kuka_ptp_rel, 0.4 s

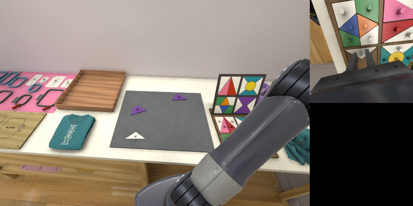R joints 71 42 88 0 50 26, 213 -437 46, 0 -1 -100, 99 -11 0, 25. Torso joints 464. Base. Camera 17 129 690, 66 -19 -73, -28 -96 0

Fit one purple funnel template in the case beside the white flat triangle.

PTP_REL {A1 -8.08, A2 -5.62, A3 7.28, A4 0.36, A5 -1.98, A6 11.23}
